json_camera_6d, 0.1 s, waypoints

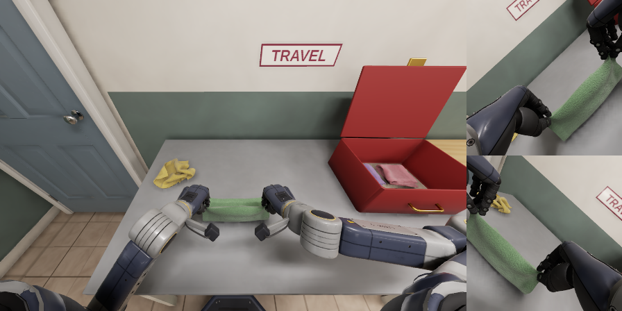R 113 169 529, -6 55 83, -23 -82 52, 0, tips 15 38 124, 22 53 126, 3 51 125, -12 47 122, -28 49 110. L -96 170 530, 7 55 83, -24 82 -52, 0, tips 14 -39 124, 21 -51 126, 2 -49 125, -12 -47 122, -28 -49 110. Base. Head 0 42. Camera 1404, 0 -74 -67
{"right": {"position": [0.113, 0.169, 0.529], "rotation": [-0.971, 0.160, -0.177, -0.230, -0.822, 0.521], "gripper": 0.000, "thumb": [0.015, 0.038, 0.124], "index": [0.022, 0.053, 0.126], "middle": [0.003, 0.051, 0.125], "ring": [-0.012, 0.047, 0.122], "little": [-0.028, 0.049, 0.110]}, "left": {"position": [-0.096, 0.170, 0.530], "rotation": [0.969, 0.166, -0.184, -0.239, 0.821, -0.519], "gripper": 0.000, "thumb": [0.014, -0.039, 0.124], "index": [0.021, -0.051, 0.126], "middle": [0.002, -0.049, 0.125], "ring": [-0.012, -0.047, 0.122], "little": [-0.028, -0.049, 0.110]}, "base": [0.000, 0.000, 0.000], "head": [0.001, 0.733]}

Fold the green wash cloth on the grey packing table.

{"right": {"position": [0.114, 0.172, 0.530], "rotation": [-0.971, 0.161, -0.178, -0.232, -0.814, 0.532], "gripper": 0.000, "thumb": [0.020, 0.074, 0.106], "index": [0.019, 0.030, 0.116], "middle": [0.005, 0.042, 0.120], "ring": [-0.012, 0.048, 0.122], "little": [-0.028, 0.050, 0.110]}, "left": {"position": [-0.096, 0.173, 0.531], "rotation": [0.968, 0.168, -0.186, -0.241, 0.820, -0.518], "gripper": 0.000, "thumb": [0.020, -0.074, 0.106], "index": [0.019, -0.028, 0.115], "middle": [0.005, -0.040, 0.120], "ring": [-0.012, -0.047, 0.122], "little": [-0.028, -0.050, 0.110]}, "base": [0.000, 0.000, 0.000], "head": [0.012, 0.733]}
